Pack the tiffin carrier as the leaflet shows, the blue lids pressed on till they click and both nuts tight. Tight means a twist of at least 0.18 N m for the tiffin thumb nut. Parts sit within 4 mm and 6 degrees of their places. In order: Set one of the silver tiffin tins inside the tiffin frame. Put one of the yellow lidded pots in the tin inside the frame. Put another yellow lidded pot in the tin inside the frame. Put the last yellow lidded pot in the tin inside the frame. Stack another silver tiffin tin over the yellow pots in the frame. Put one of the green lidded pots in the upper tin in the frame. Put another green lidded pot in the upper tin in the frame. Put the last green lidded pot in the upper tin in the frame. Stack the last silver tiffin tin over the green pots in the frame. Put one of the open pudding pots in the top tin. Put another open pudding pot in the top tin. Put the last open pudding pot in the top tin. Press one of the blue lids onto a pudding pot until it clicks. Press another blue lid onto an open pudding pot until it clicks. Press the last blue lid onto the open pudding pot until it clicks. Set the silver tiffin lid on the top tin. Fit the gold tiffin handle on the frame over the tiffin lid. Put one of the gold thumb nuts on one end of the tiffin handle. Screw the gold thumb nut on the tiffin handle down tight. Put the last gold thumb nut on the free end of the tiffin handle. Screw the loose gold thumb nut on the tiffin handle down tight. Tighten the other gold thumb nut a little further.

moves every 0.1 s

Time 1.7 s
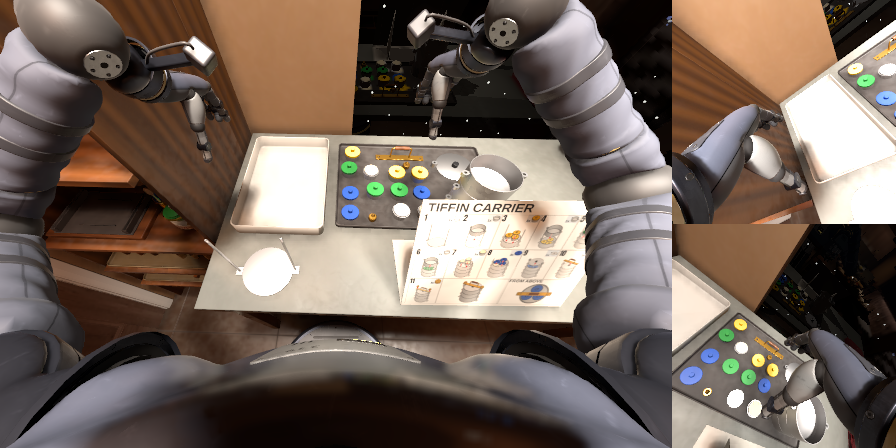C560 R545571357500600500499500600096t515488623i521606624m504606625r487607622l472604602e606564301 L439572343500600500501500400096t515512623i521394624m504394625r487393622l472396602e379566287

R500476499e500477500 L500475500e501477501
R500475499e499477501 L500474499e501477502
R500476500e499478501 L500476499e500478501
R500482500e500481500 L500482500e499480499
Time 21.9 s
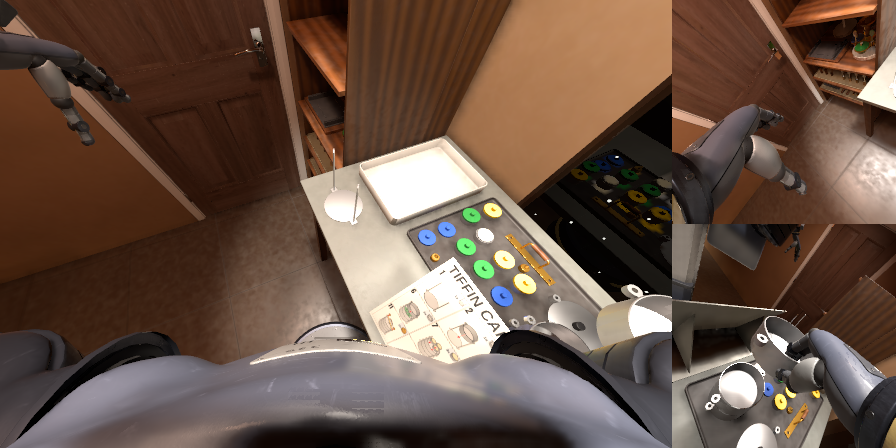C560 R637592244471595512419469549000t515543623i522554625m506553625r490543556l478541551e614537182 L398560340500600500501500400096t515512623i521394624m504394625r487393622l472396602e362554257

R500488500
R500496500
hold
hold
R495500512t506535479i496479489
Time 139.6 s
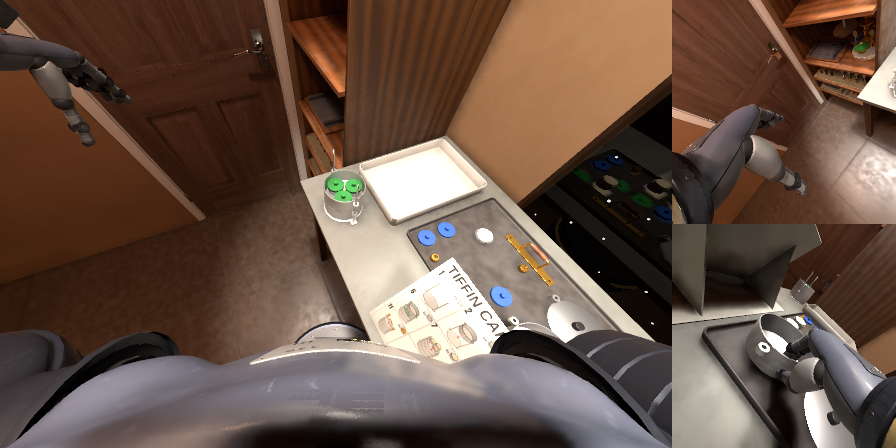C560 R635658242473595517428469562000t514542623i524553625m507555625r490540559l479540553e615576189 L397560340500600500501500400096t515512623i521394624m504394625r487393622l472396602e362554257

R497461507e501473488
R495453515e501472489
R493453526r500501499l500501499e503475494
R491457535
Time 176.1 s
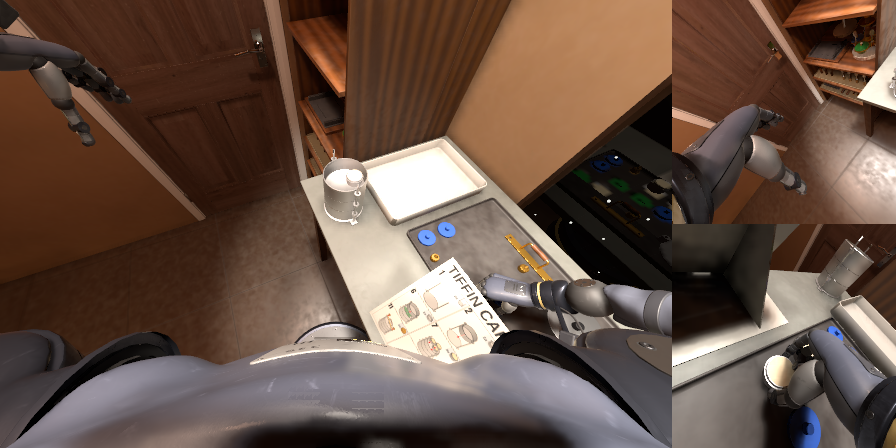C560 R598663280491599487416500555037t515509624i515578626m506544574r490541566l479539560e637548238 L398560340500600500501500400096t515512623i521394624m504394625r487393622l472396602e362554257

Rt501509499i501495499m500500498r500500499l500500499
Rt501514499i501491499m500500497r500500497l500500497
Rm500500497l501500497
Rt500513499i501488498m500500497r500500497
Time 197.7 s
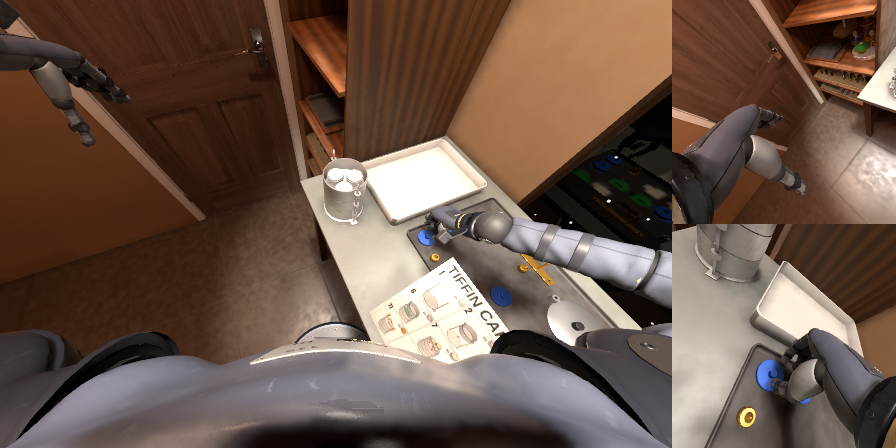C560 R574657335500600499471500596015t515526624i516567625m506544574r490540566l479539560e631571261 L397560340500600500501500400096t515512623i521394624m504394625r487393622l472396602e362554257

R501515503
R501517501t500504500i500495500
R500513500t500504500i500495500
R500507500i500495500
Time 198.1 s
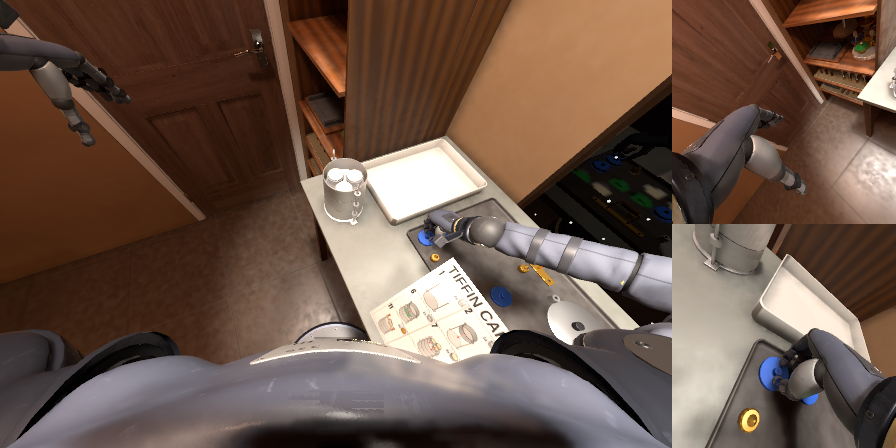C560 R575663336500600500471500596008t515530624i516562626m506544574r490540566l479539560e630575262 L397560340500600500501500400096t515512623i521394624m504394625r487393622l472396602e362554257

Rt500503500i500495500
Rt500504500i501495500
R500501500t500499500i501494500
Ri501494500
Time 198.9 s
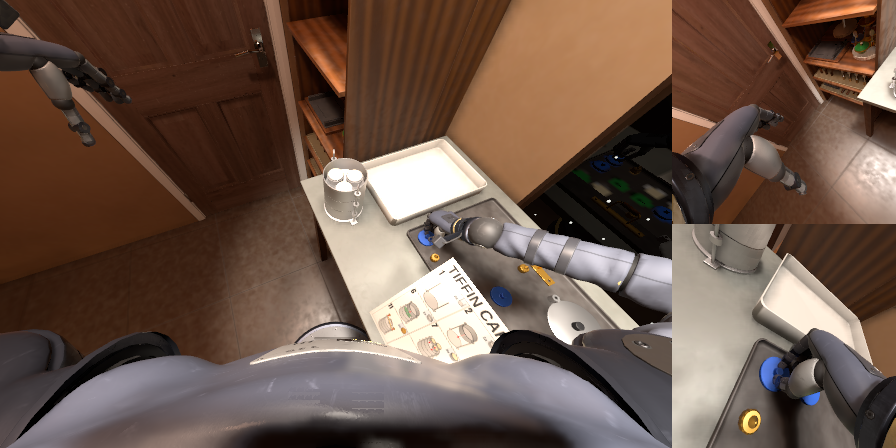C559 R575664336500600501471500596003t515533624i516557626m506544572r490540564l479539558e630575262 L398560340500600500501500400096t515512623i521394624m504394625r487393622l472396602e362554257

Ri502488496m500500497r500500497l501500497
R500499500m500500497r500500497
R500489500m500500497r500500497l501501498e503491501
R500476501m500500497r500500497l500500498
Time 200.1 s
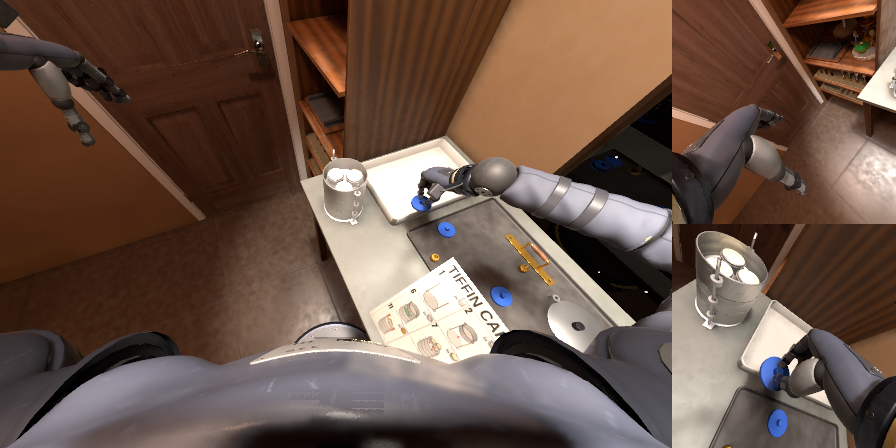C560 R561629347501600500468500595003t515533624i516557626m506545563r490541557l478541552e627568273 L397560340500600500501500400096t515512623i521394624m504394625r487393622l472396602e362554257

R460477528500496500500
R458481529500496500500
R456486528500496501500
R455490528500496501500
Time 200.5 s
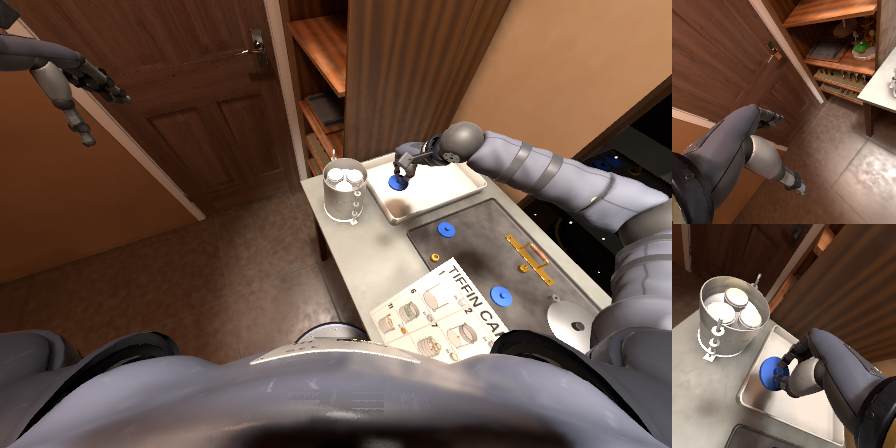C560 R541620360500600500462500593003t515533624i516557626m506545563r490542556l478542551e616570290 L398560340500600500501500400096t515512623i521394624m504394625r487393622l472396602e362554257

R453495527500496500500
R453498525501496500500e461502534
R454499522501496500500t503512496r500501499
R458500519501497500500
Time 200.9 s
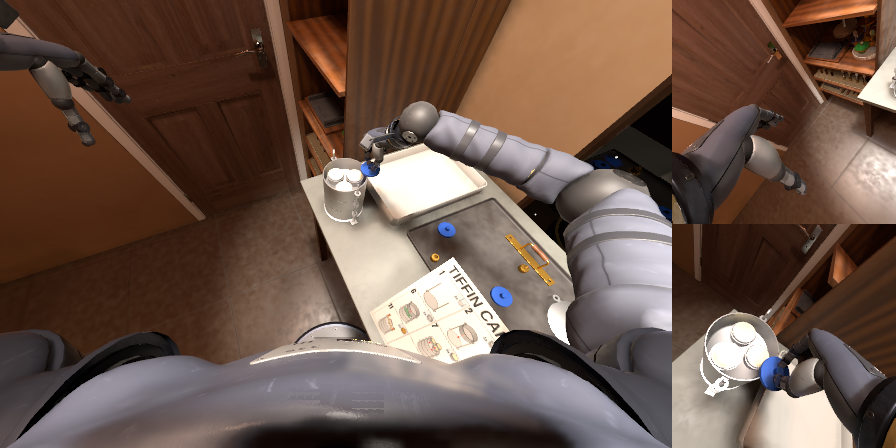C560 R521618371500600500457501590003t515533624i516557626m506545563r490542556l478542551e599571305 L398560340500600500501500400096t515512623i521394624m504394625r487393622l472396602e362554257

R471505513
R486509506
R497507501500500501500
R500503500
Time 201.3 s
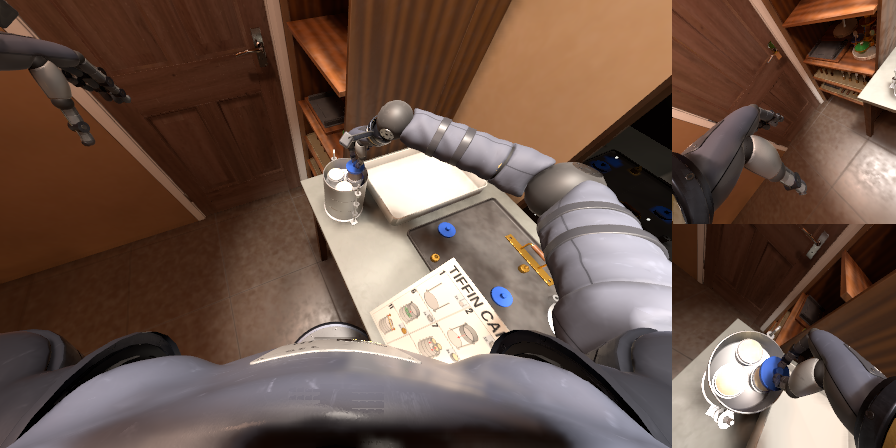C560 R513621375500600500455500589003t516534624i516557626m506545563r490543556l478542551e592573308 L398560340500600500501500400096t515512623i521394624m504394625r487393622l472396602e362554257

hold
hold
hold
hold
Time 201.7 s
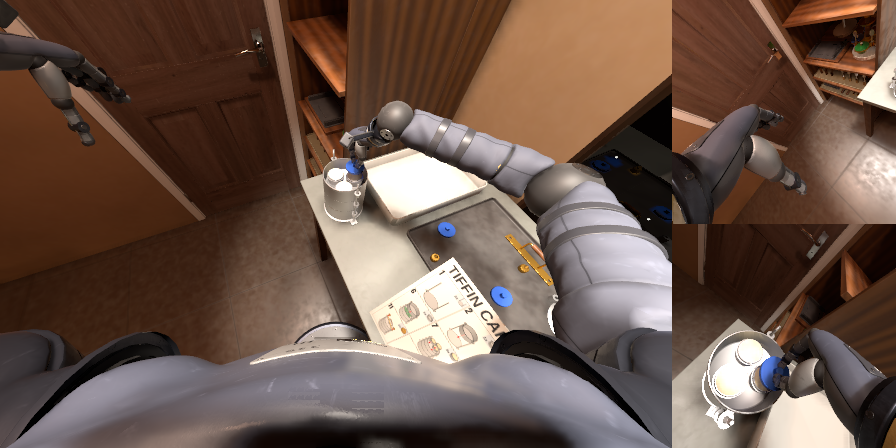C560 R513621375500600500455500589003t516534624i516557626m506545563r490543556l478542551e592573308 L398560340500600500501500400096t515512623i521394624m504394625r487393622l472396602e362554257

hold
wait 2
R501506499
R501512498
R501515497
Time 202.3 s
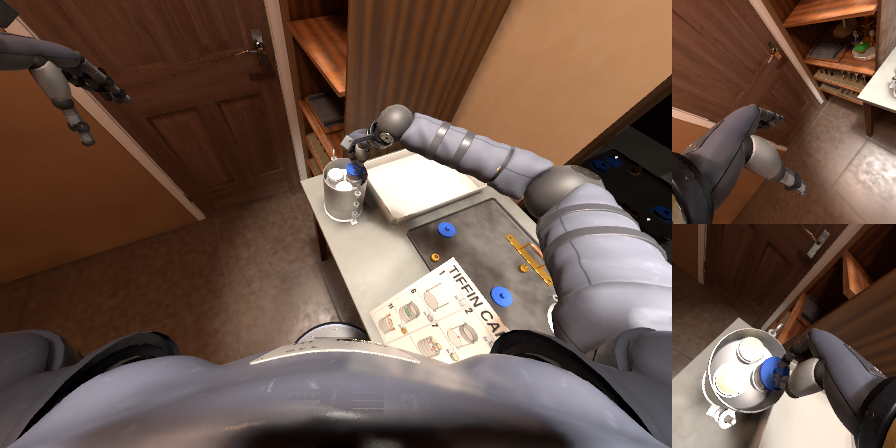C560 R513623375500600500455500589003t516534624i516557626m506545563r490543556l478542551e592574308 L398560340500600500501500400096t515512623i521394624m504394625r487393622l472396602e362554257

R501514498
R500512499
R500510500
R500509500
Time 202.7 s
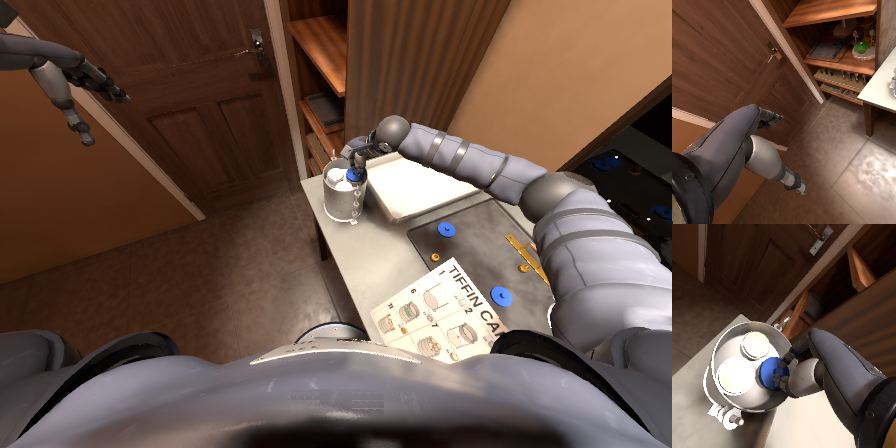C560 R513629374500600500455500589003t516534624i516557626m506545563r490543556l478542551e591577307 L397560340500600500501500400096t515512623i521394624m504394625r487393622l472396602e362554257

R500508500
R500510500
R501513500
hold
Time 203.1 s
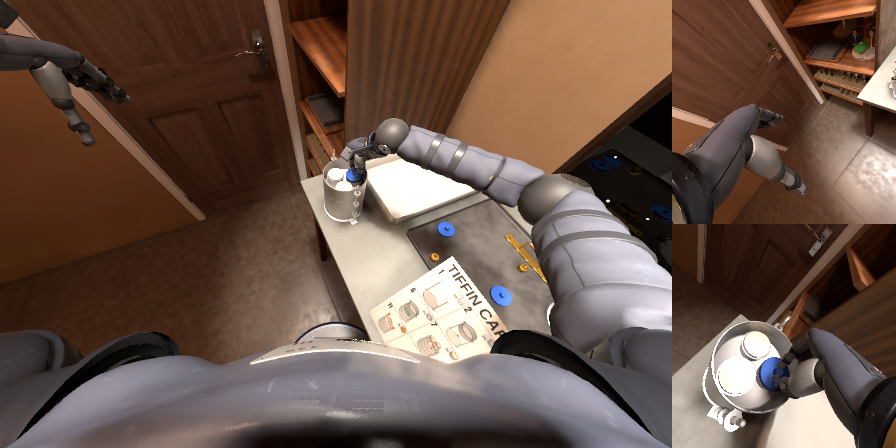C559 R513629375499600501455499589003t516533624i516556626m506545562r490543556l478542551e591578308 L397560340500600500501500400096t515512623i521394624m504394625r487393622l472396602e362554258

R501513500t501512497
hold
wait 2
R501510499t500506498i501494498
R501507499t501500500i500499500
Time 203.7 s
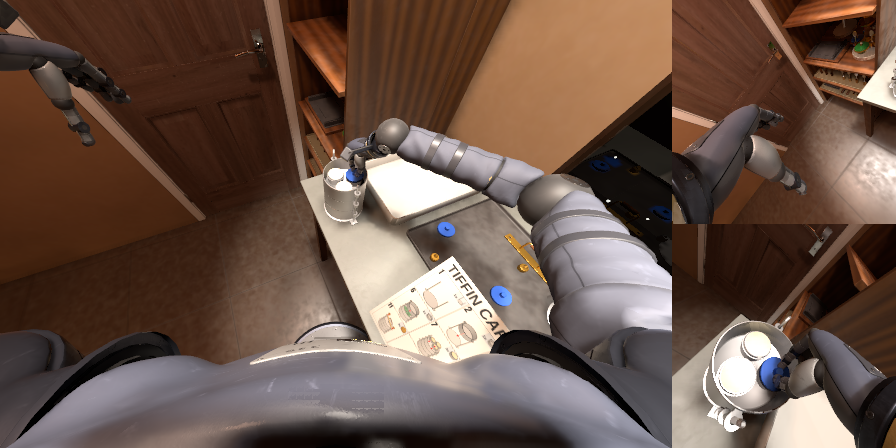C559 R513629375499600501455499589003t515533624i516556626m506545562r490543556l478542551e591578308 L397560340500600500501500400096t515512623i521394624m504394625r487393622l472396602e362554258

Rt500498500i500501500
Rt500497500i500503500
Rt500496500i499505500
Rt500493500i499511500m500500502r500499502l500499501
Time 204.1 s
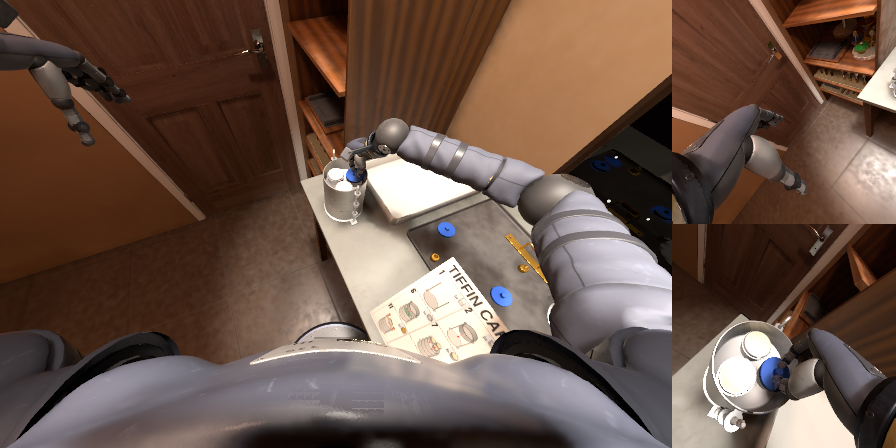C559 R513629375499600500455499589005t515531624i516557625m506545562r490543556l478542551e591578307 L397560340500600500501500400096t515512623i521394624m504394625r487393622l472396602e362554257

Rt500492500i499512500m500497504r500498506l501497503
R501505500t500490501i498514501m500498507l501498505
R501500500t500489502i498513501m500497505
R501493499t500489502i498511501m500500506r500500502l500500502
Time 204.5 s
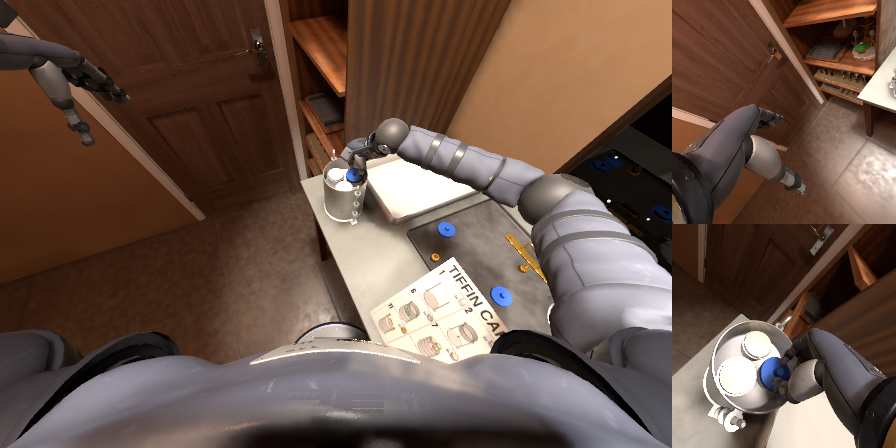C559 R513629374500600500455500589016t515525624i515568625m507543569r490541561l479539555e591578307 L398560340500600500501500400096t515512623i521394624m504394625r487393622l472396602e362554257

R501483500t500492501i499508501m500501504r500500502l500500502e503488503
R502472500t500505500i501499500m500501504r500500504l500500504
R509464499t500513498i501491499m500501501r500500502l500500502
R519462498t500507500i501494500m500500502r500500503l500500502
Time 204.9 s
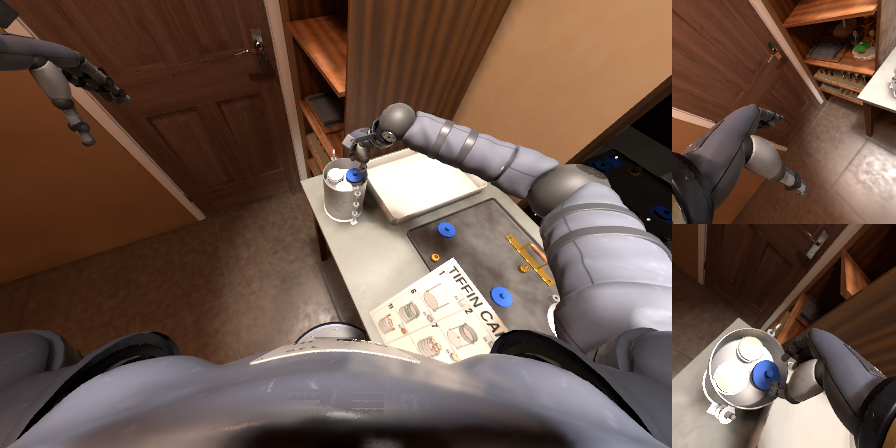C560 R515619374500600500455500589019t515524625i515572625m507543573r490541565l478539559e594572308 L398560340500600500501500400096t515512623i521394624m504394625r487393622l472396602e362554257

R534467496500501500500t500501500i500499500
R545475493500502500500t500503500i500498500m500500501r500500501
R551485491500503500500t500499500i500499500
R553494488499504500500e536489472
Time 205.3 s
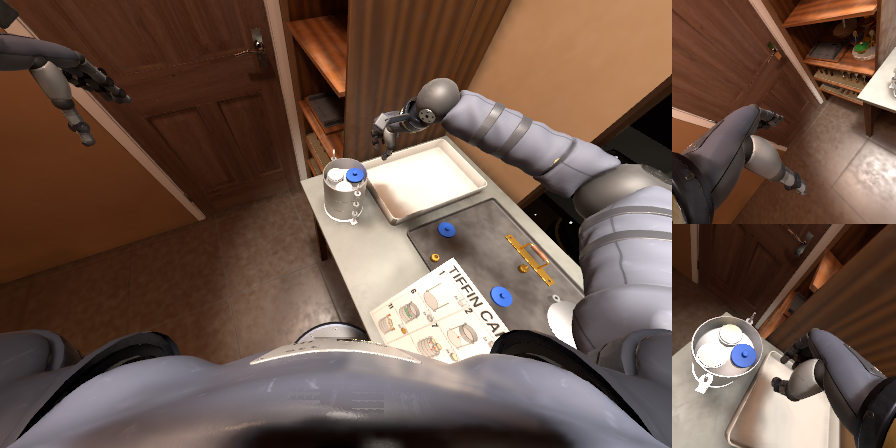C560 R532608372500600501458499591013t515528624i515568625m507543574r490541566l478539559e607567300 L397560340500600500501500400096t515512623i521394624m504394625r487393622l472396602e362554257

R552501485499504500500e535492468
R551505484500504500500e533495465
R550511482500504499500
R549514481500504500500
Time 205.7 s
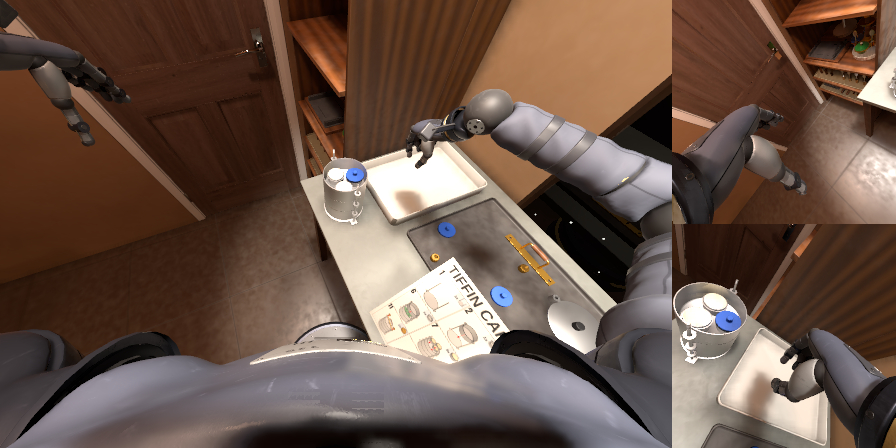C560 R554610365500600500464500593015t515526624i515568625m507543574r490541566l478539559e621564286 L397560340500600500501500400096t515512623i521394624m504394625r487393622l472396602e362554257

R547519479499503500500
R544523478499503500500
R541528478500503500500
R539531479500503500500
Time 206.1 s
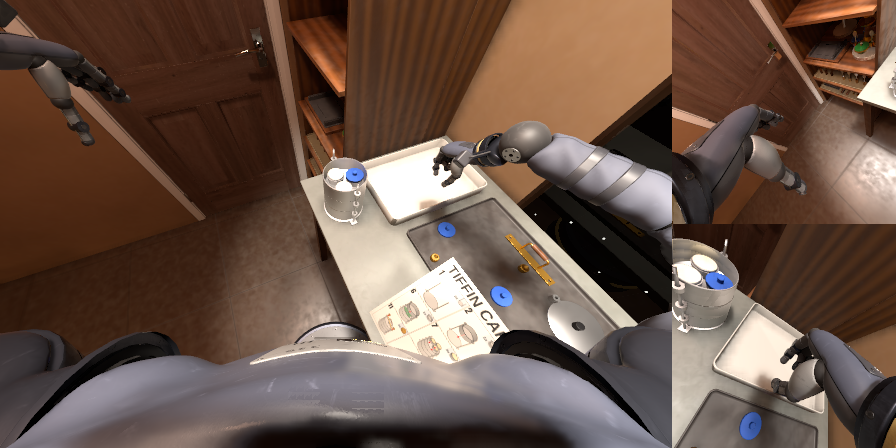C560 R573619356500600500468500595015t515526624i515568625m507543574r490541566l478539559e630562269 L397560340500600500501500400096t515512623i521394624m504394625r487393622l472396602e362554257

R536535480
R532539481500502500500
R528544482
R523546484500501500500
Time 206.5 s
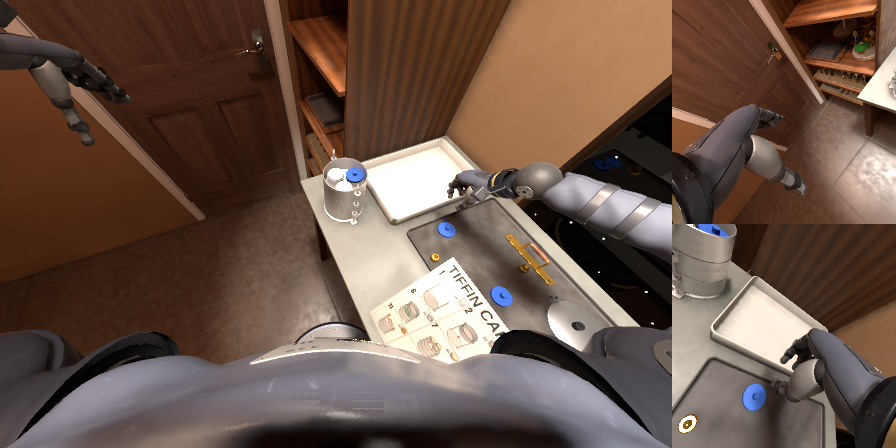C559 R587636347500600500470500596015t515526624i515568625m507543574r490541566l478539559e634562259 L397560340500600500501500400096t515512623i521394624m504394625r487393622l472396602e362554257

R518547488
R512545492
R506535496e496510506
R502524498e497507505
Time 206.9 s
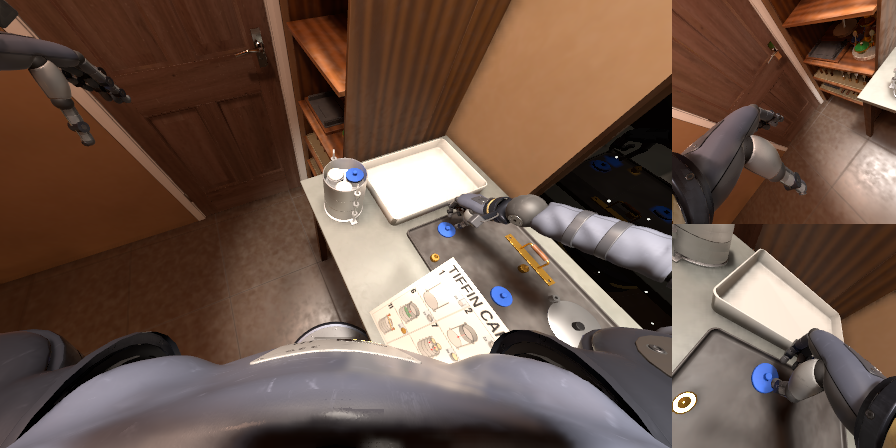C560 R593654343499600500471500596015t515526624i515568625m507543574r490541566l478539559e633566259 L397560340500600500501500400096t515512623i521394624m504394625r487393622l472396602e362554257

R500511500e498504504
hold
hold
hold
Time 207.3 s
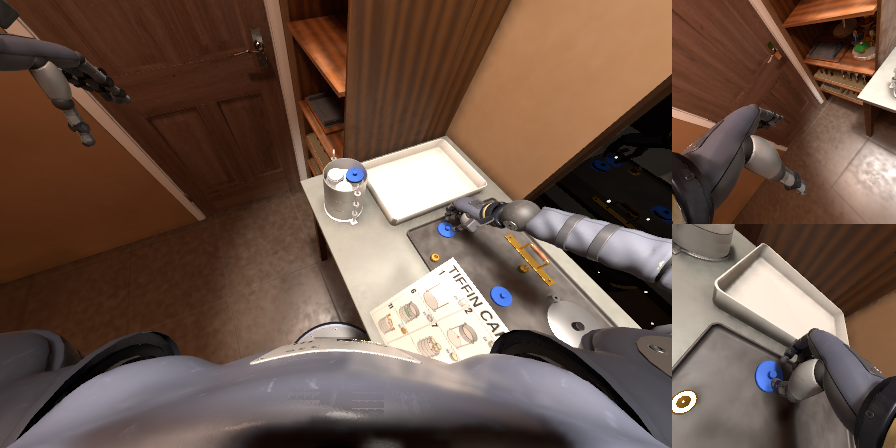C560 R593657343500600500471500596015t515526624i515568625m507543574r490541566l478539559e632567260 L397560340500600500501500400096t515512623i521394624m504394625r487393622l472396602e362554257

hold
R501508501500501499500t500505500i500496500
R502515501
R501516501t500505500i500495500
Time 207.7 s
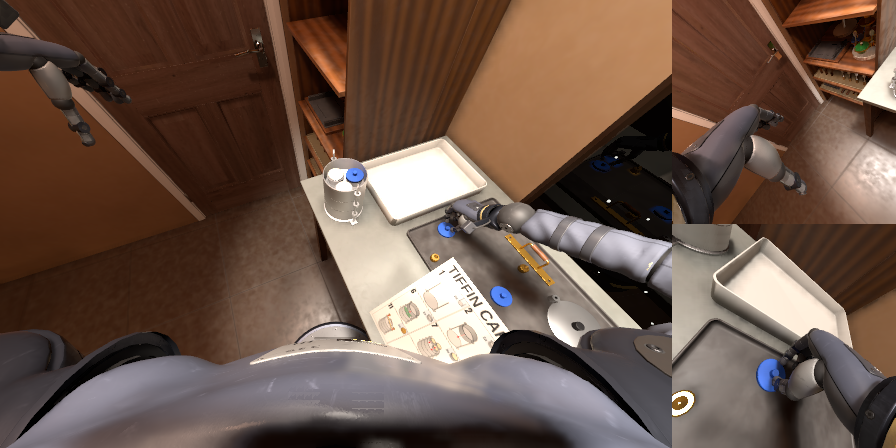C560 R593661344500600500472500596010t515530624i515565625m507543574r490541566l478539559e632569261 L398560340500600500501500400096t515512623i521394624m504394625r487393622l472396602e362554257

R501513500t500504500i500495500
R500508499t500504500i500495500
Rt500504500i500495500
Rt499500500i501495500
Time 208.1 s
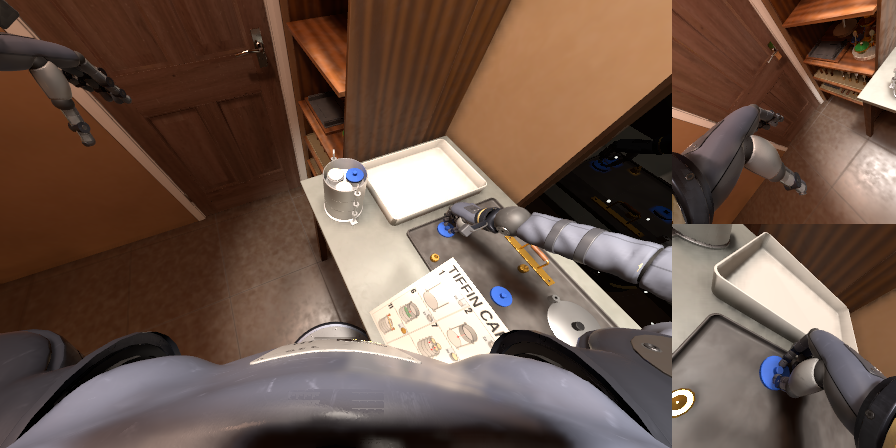C559 R593664344501600500472500596004t515533625i516560626m507543574r490541566l478539559e631571262 L398560340500600500501500400096t515512623i521394624m504394625r487393622l472396602e362554257

R500501500t500499500i501495500
Rt500504499i500497499
Rt501510497i501494497m500500498r500500498l501500499
Rt501514496i501491496m500500497r500500497l501500497
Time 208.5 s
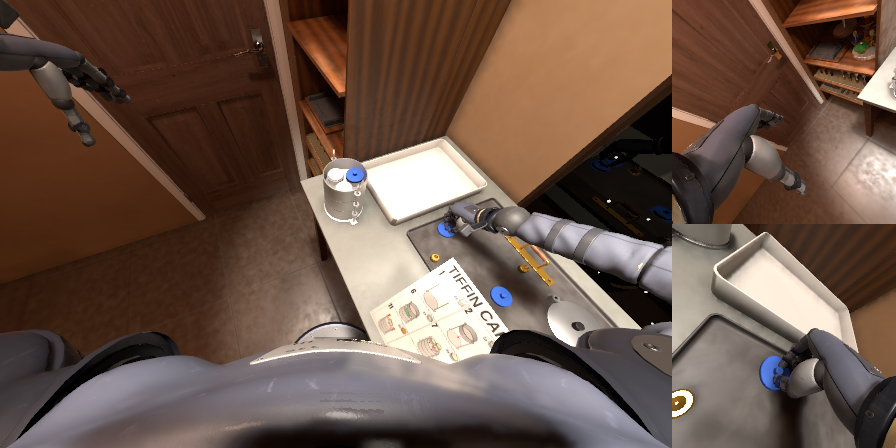C560 R593664344501600500472500596002t515534624i516558625m507543573r490541565l479539559e631571262 L398560340500600500501500400096t515512623i521394624m504394625r487393622l472396602e362554257

Ri502490496m500500497
Rm500500497r500500497
Rm500500497r500500497l501501498
R500498500m500500497l501501498
R500488500m500500497r500500497l500501498
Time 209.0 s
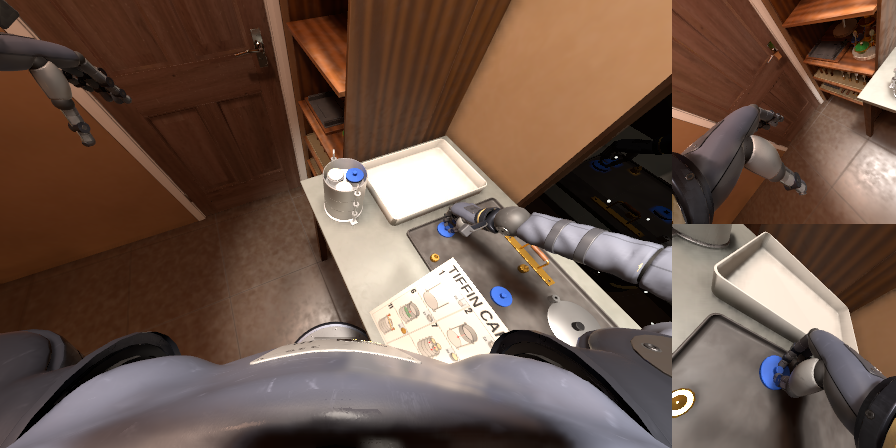C560 R593664344500600500472500596002t515535624i516558625m507544569r490540561l479540555e631571262 L397560340500600500501500400096t515512623i521394624m504394625r487393622l472396602e362554257

R500475501t502509497i501491497m500500497l500500498
R496460503t501506499i500495499m500500497r500500497l500500498
R491451505500499500500t501505499i500496499m500501498r499501498l500501498
R483449509500497500500i501495499r499502499l500501500
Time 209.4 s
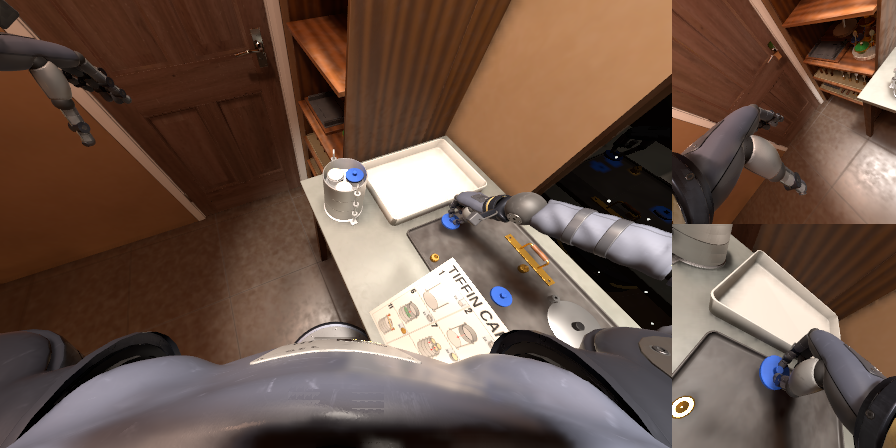C559 R592648345501600500471500596002t515534624i516559625m507544565r490541558l479540553e633564259 L397560340500600500501500400096t515512623i521394624m504394625r487393622l472396602e362554257

R476452512500496500500
R470455515500495500500m500500501r500501501
R465459517499493501500r500500501
R460464517499492501500
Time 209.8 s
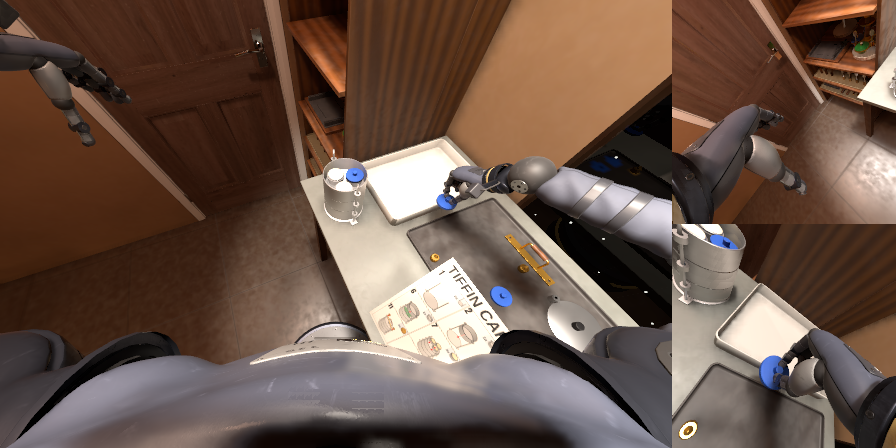C560 R580629351500600500464500593003t515534624i516559626m507544566r490542559l479541553e632563264 L397560340500600500501500400096t515512623i521394624m504394625r487393622l472396602e362554257

R457467517500491500500e488501531
R455471517500489500500
R453474516500487500500
R450478514500486500500
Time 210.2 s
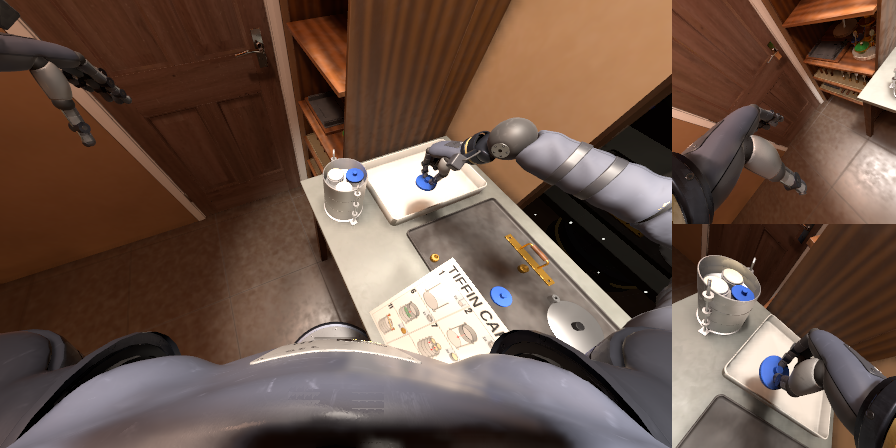C560 R563618357500600500452500588003t515534624i516559626m507544566r490542559l479541553e626564278 L398560340500600500501500400096t515512623i521394624m504394625r487393622l472396602e362554257

R449481512500486500500
R448484510500486501500
R446486508500485501500e472500535
R445490506500485500500
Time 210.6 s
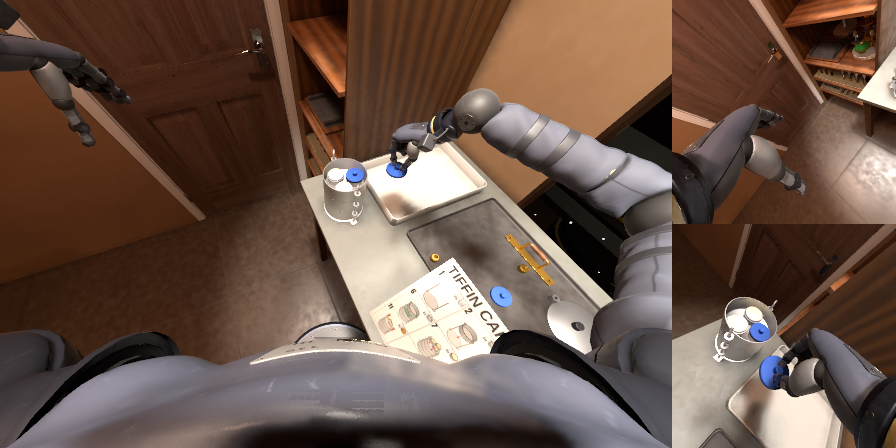C560 R538609362500600500432500574003t515534624i516559626m507544566r490542559l479541553e615565293 L397560340500600500501500400096t515512623i521394624m504394625r487393622l472396602e362554257

R445493503501486500500
R444499500500487500500
R446505497500489500500
R455517496500492501500
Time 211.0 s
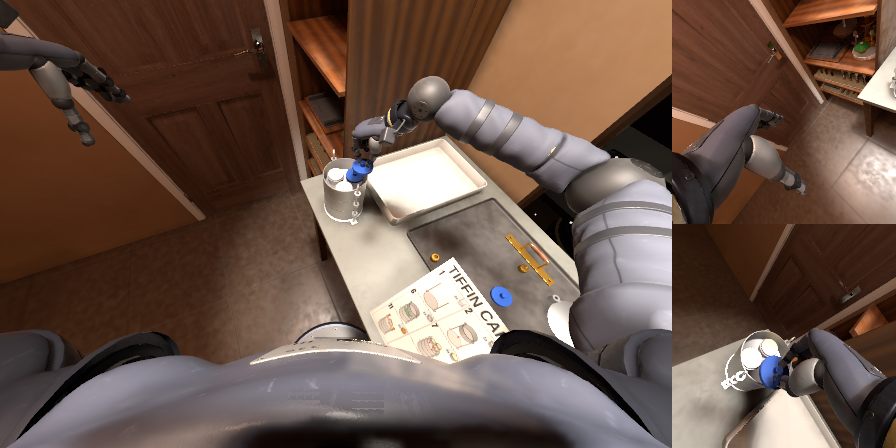C560 R514609363501600499419501559003t515534624i516559626m507544566r490542559l479541553e600567305 L397560340500600500501500400096t515512623i521394624m504394625r487393622l472396602e362554257

R467527496501495501500e478513510
R482529497e487512504
R494524498500499500500t501506498i500493498
R500514499t501505498i500494498r500500499
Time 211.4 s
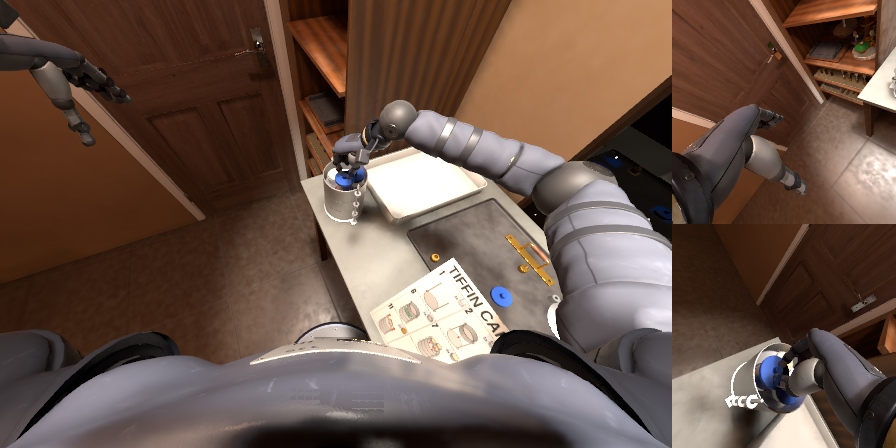C560 R505620361500600500417500555003t515534624i516559626m507544566r490542559l479541553e594572308 L398560340500600500501500400096t515512623i521394624m504394625r487393622l472396602e362554257

Ri500495498
R500500500t501505499r500500501
Rr500500501
hold
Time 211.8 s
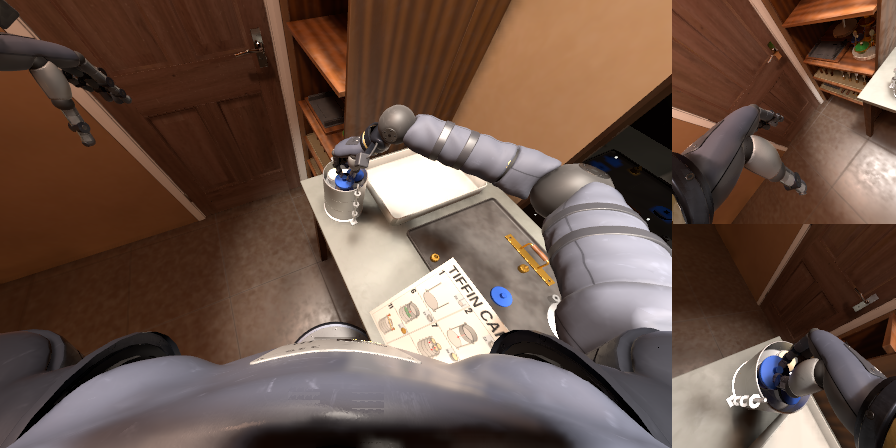C560 R505621361500600500416500555003t516534624i516559625m507544566r490542559l479541553e594573308 L398560340500600500501500400096t515512623i521394624m504394625r487393622l472396602e362554257

hold
hold
R500506500
R500513501
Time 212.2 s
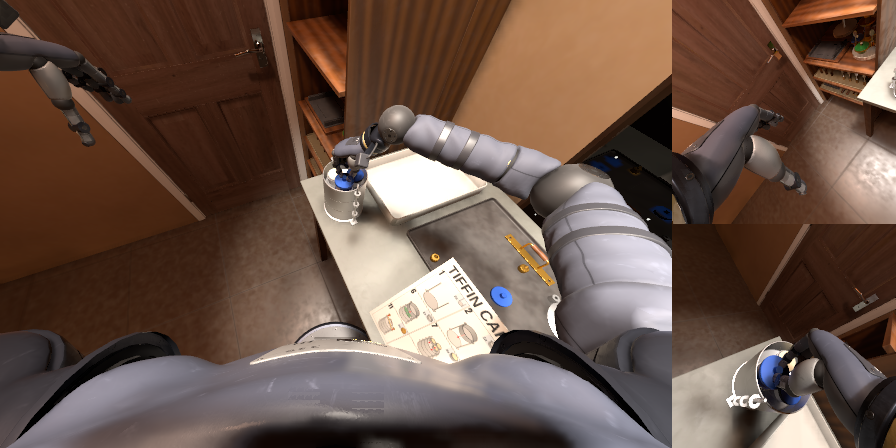C560 R505622361500600500416500555003t516534625i516559625m507544566r490542559l479541553e593573308 L397560340500600500501500400096t515512623i521394624m504394625r487393622l472396602e362554257

R500515501
R500514501
R500512500
R500510500
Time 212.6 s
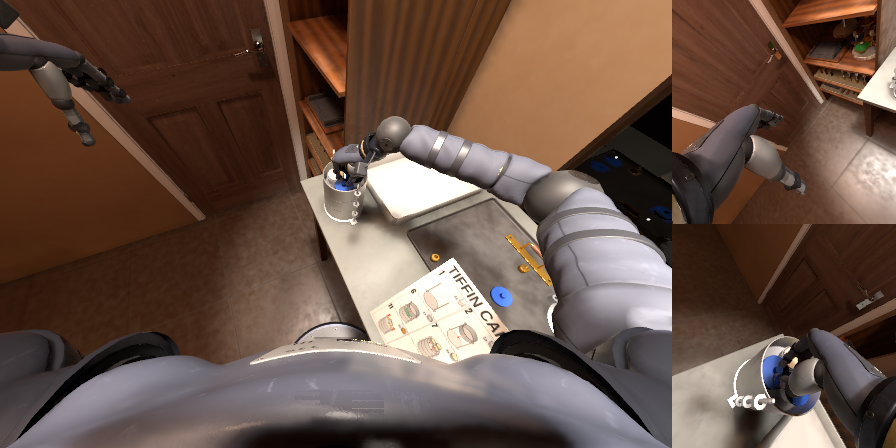C560 R505628362500600499416500555003t516534625i516559625m507544566r490542559l479541553e593576307 L397560340500600500501500400096t515512623i521394624m504394625r487393622l472396602e362554257

R500508500
R500508499
R500511499t500506498i501495499m500500501
R500513499500500500500t500507498i501494498m499500500r500500499
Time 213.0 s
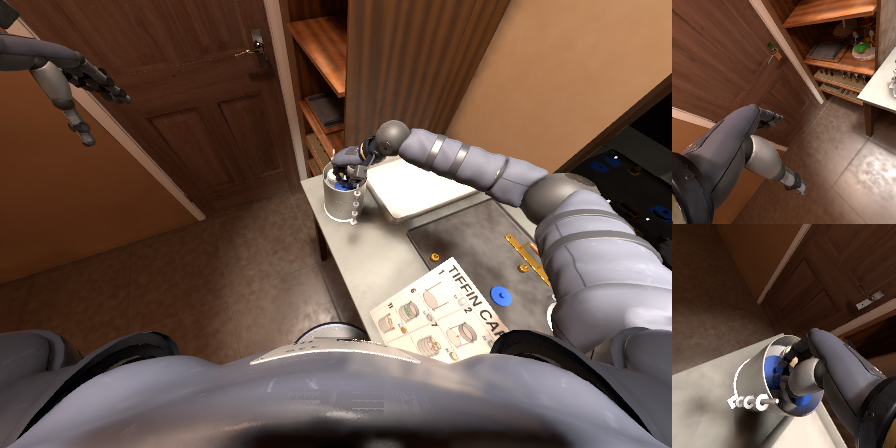C559 R504629362500600500416500555003t516534624i516558625m507544566r490542559l479541553e592577307 L397560340500600500501500400096t515512623i521394624m504394625r487393622l472396602e362554258

R500514499t500508498i501493498m500500499l500500499
R501513500t500510497i501492497m500500498r500501498
Rt500511497i501491497m500500497l500501498
Rt501512497i502489497r500501498
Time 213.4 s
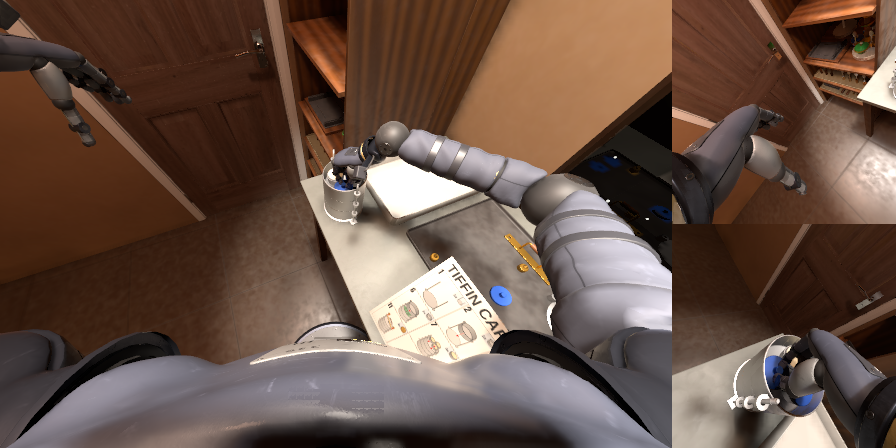C559 R504630363500600501416499555003t516534624i516558625m507545565r490542558l478541552e592577308 L397560340500600500501500400096t515512623i521394624m504394625r487393622l472396602e362554258

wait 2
Rt500512496
hold
Rt500509497i501493497
R501510499t500503499i500498499
R501507499t500499500i500501500
